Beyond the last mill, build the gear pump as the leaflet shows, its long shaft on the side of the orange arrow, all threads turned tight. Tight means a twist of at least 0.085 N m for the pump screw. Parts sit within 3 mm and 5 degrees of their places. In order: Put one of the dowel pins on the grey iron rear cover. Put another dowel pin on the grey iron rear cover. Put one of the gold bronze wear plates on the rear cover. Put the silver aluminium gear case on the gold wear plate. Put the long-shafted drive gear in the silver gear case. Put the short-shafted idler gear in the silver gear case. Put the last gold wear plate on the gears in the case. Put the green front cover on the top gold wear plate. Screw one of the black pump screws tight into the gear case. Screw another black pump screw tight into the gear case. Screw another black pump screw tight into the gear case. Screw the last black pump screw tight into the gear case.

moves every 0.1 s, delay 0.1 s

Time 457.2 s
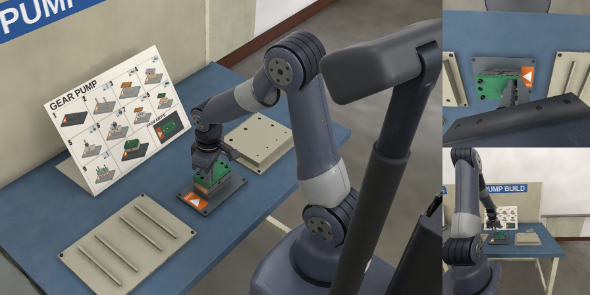C542 R493751490500600500442500418008e535630453

R500500501501556500500
R500500501501556500500
R500500501501556501500
R500500501501556501500
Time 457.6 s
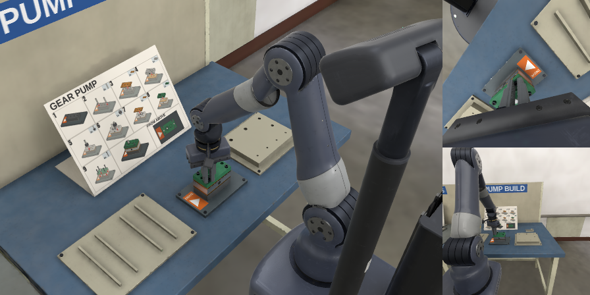C542 R493751490500600500401500488008e535630453

R500500501500556500500
R500500501500555500500
R500500501501556500500
R500500501501556500500
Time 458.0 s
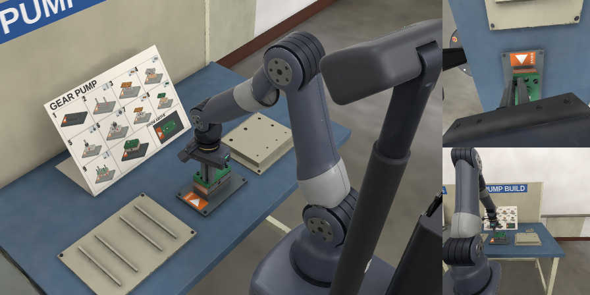C542 R493751490501600500425501566008e535630453

R500500501501556500500
R500500501501555500500
R500500501501556500500
R500500501501556500500
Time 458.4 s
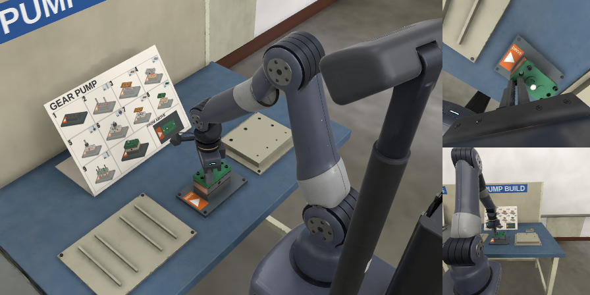C542 R493751490501600499498501600008e535630453

R500500501501552500500
R500500501501533501500
R500500501501512501500
hold
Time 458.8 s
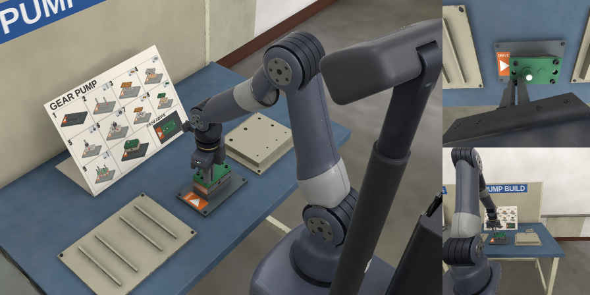C542 R493751490500600499547500589008e535630453

hold
R500500501500477500510
R500500501500453500506
R501500500500444500500
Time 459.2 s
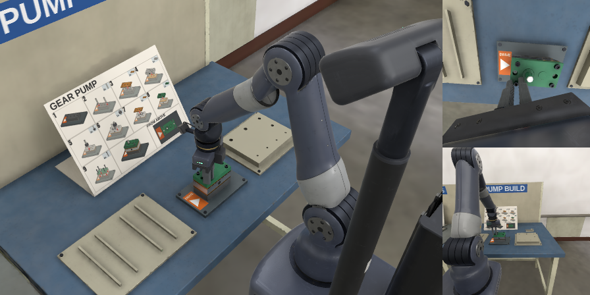C542 R493751490501600500516500599014e535630453

R501500500500443500500
R501500500500444500500
R501500500500445500500
R500499501500444501500
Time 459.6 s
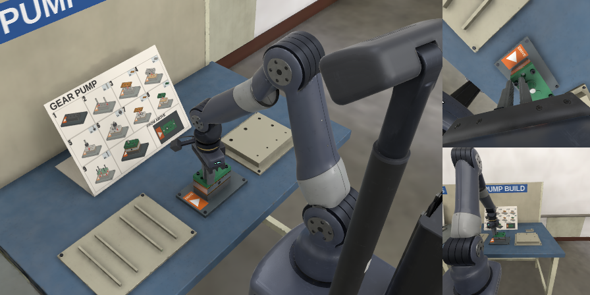C542 R493751490501600500445500583014e535630453

R500499501499444500500
R501500500499445500500
R501500500500444500500
R501499500500445500500
